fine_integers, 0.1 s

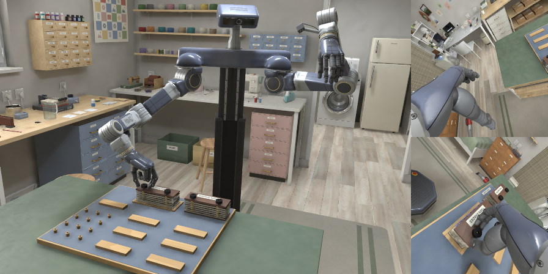R 534 -323 916, 0 0 -100, 1 100 0, 30, tips 15 24 124, 24 69 125, 7 70 125, -10 40 66, -21 39 60. L 442 324 1332, 0 0 -100, -100 0 0, 96, tips 15 12 123, 21 -106 124, 4 -106 125, -13 -107 122, -28 -104 102. Base. Camera 1756 -21 1482, -96 -6 -29, -7 100 3
53369,-32278,91632,-138,-31399,0,3049,1507,2401,12414,2390,6927,12537,671,6973,12525,-990,4000,6616,-2099,3902,5973,44192,32400,133192,22196,-22195,-13,9600,1504,1201,12308,2110,-10567,12423,400,-10620,12530,-1255,-10688,12155,-2815,-10437,10222,0,0,0

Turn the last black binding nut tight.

53365,-32243,91589,-1507,-31355,-2,2250,1507,2801,12414,2390,6427,12537,671,6473,12525,-996,4014,6559,-2068,3893,5979,44165,32380,133202,22200,-22198,-14,9600,1504,1200,12308,2110,-10567,12423,400,-10620,12530,-1255,-10688,12155,-2815,-10437,10222,-17,0,0
